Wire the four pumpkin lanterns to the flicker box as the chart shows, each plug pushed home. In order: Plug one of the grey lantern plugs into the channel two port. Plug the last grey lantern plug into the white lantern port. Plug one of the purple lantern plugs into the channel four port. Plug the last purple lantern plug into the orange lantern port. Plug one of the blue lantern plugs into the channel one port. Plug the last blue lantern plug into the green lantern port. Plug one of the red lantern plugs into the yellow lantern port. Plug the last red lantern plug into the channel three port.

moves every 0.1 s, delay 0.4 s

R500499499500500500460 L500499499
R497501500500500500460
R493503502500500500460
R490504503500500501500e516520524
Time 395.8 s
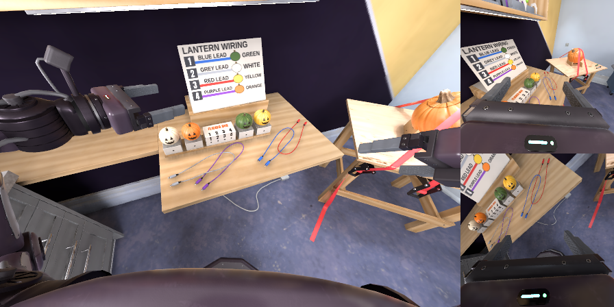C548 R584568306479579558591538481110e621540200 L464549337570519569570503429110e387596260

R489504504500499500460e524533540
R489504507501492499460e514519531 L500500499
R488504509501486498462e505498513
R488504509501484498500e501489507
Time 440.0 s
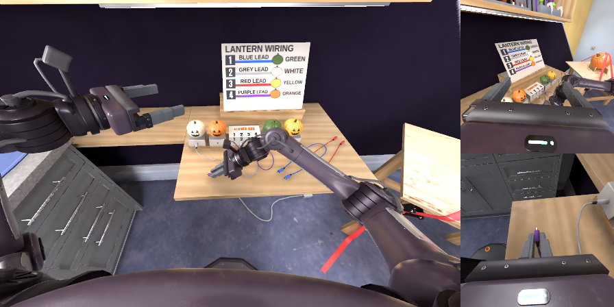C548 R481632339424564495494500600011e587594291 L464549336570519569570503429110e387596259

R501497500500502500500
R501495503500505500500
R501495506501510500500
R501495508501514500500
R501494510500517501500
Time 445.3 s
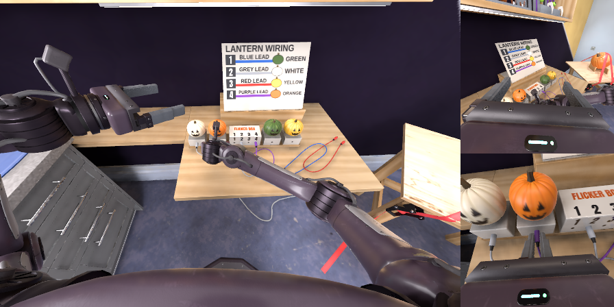C548 R485632377498564576600500502011e567598294 L464549336570519569570503429110e387596259

hold
hold
hold
R501498499
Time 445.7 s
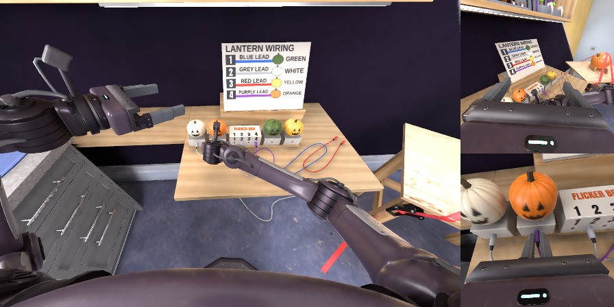C548 R485632377498564577600500503011e567598294 L464549336570519569570503429110e387596259

R500493494
R500487489
R501489491e500498501
Re499490507
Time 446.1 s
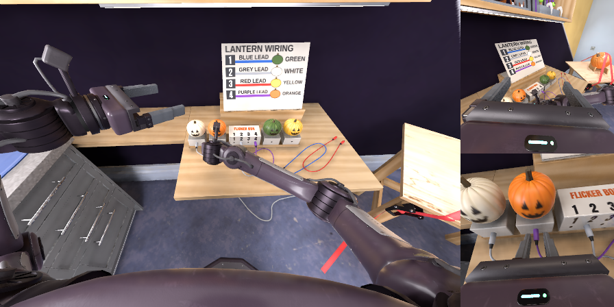C548 R485631377498564577600500503026e567599294 L464548336570519569570503429110e387596260

Re499485511
Re498484512
Re497482513
Re496480513
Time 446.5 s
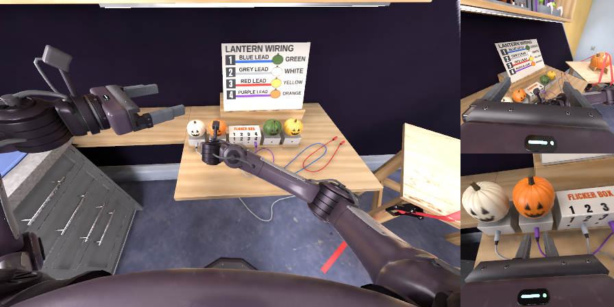C548 R485628374498564576600500502026e568599294 L464549336570519569570503429110e387596259

Re495477513
Re494474514
Re493472514
Re492470513
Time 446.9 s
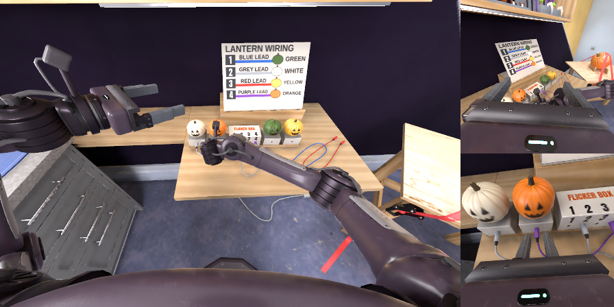C548 R485628374498564577600500502026e567589300 L464549336570519569570503429110e387596259

R505495494499499500506e499474509
R513487485499495500500e518483503
R522484481499490500500
R530489483500485500500
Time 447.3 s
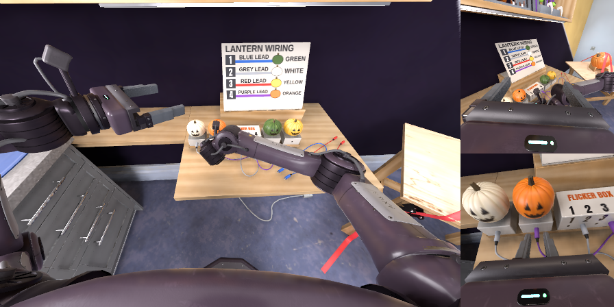C548 R485628374498564577600500503026e566580305 L464548336570519569570503429110e387596259

R533495486499482500500
R532497487499481500500
R530497488499480500500
R530497488500480500500
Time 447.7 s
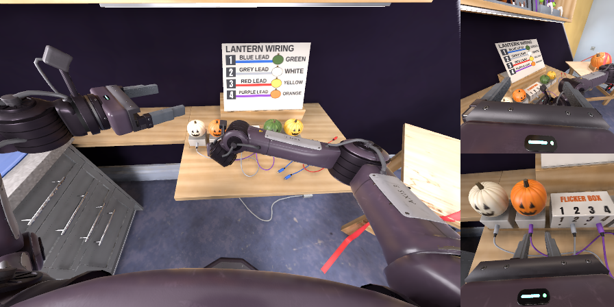C548 R492623368490565575599500514032e574572306 L464549336570519569570503429110e387596259

R531497488500481501500
R531498488500481501500
R531499488500481500500
R532499488500481500500
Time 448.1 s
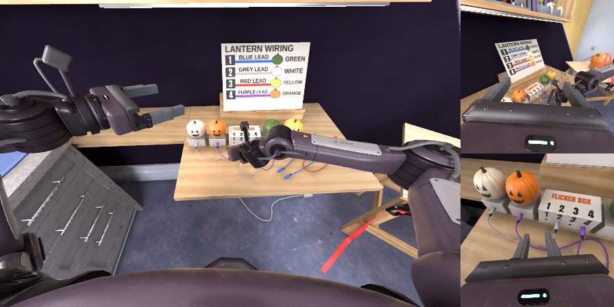C548 R506622363469566569591500541032e598564297 L464549336570519569570503429110e387596259

R534499489500481500500
R536500488499481500500
R538501487499481500500
R541501486499481499500
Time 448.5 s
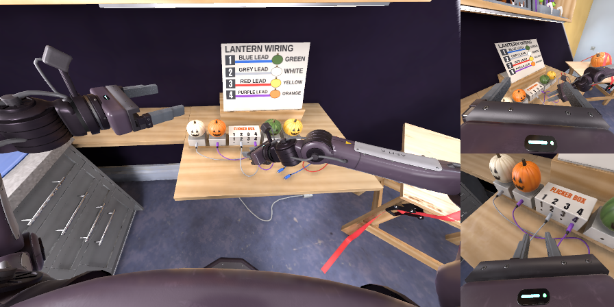C548 R521622358449566555573500568032e618559278 L464549336570519569570503429110e387596259

R543502486500481499500
R541502487500481500500
R537502488499481500500
R534502488499481499500
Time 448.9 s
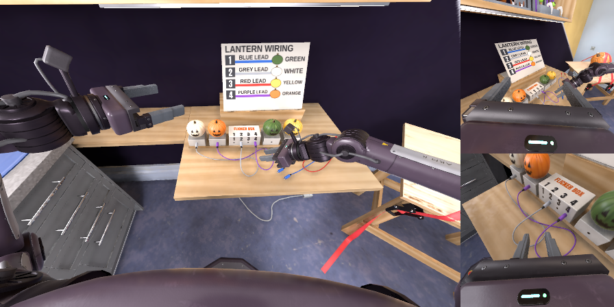C548 R536622353437567540554500584032e624557269 L464549336570519569570503429110e387596259

R530503489499481499500e494491513
R527504489499481499500e491487519
R527505490500482499500
R527509490500482499500
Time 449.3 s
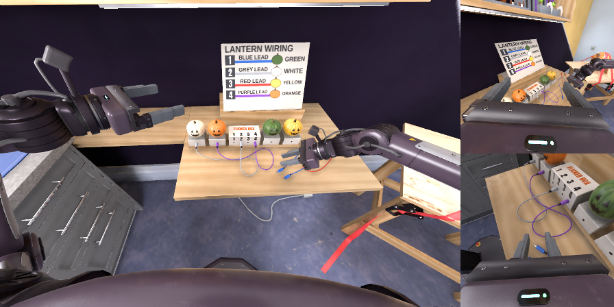C548 R554623348429567520527500596032e627555263 L464549336570519569570503429110e387596259

R522512491500486499500
R511514494500492499500
R502512496
R499506498
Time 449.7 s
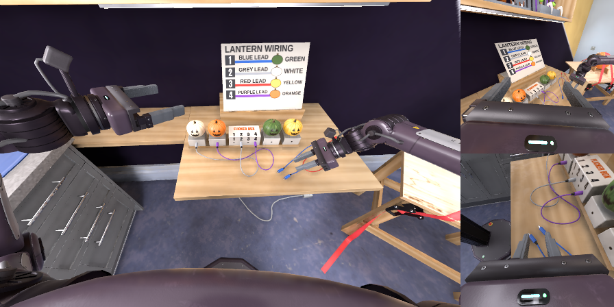C548 R567626344426568500500500600032e625551268 L464549336570519569570503429110e387596259

R499501499
hold
hold
hold
